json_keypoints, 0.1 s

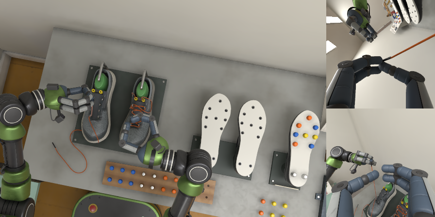R 572 -75 427, 64 77 -5, 76 -64 -13, 5, tips 0 -12 130, 12 10 131, -12 10 131. L 615 36 412, 15 -99 6, 67 6 -74, 0, tips 0 5 129, 12 -5 131, -12 -4 130. Base. Camera 489 -206 1452, 13 4 -99, 19 -98 -1
{"right": {"points": [494.5, -166.9, 433.0, 562.0, -67.0, 428.2, 581.0, -83.1, 425.0], "thumb": [0.0, -11.7, 129.6], "index": [11.5, 10.5, 130.9], "middle": [-11.5, 10.5, 131.1]}, "left": {"points": [596.9, 154.7, 404.5, 621.4, 36.8, 404.2, 608.0, 35.6, 418.9], "thumb": [0.0, 4.8, 128.8], "index": [11.5, -5.2, 130.9], "middle": [-11.5, -4.4, 130.4]}, "base": [0.0, 0.0, 0.000]}

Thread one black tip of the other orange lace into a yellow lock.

{"right": {"points": [493.9, -163.7, 469.3, 557.3, -61.2, 473.6, 574.8, -74.6, 461.8], "thumb": [0.0, -11.8, 129.5], "index": [11.5, 10.6, 130.9], "middle": [-11.5, 10.6, 131.1]}, "left": {"points": [612.7, 140.7, 474.6, 624.7, 21.1, 467.6, 611.5, 20.6, 482.6], "thumb": [0.0, 3.6, 127.9], "index": [11.5, -2.8, 128.9], "middle": [-11.5, -2.5, 129.0]}}
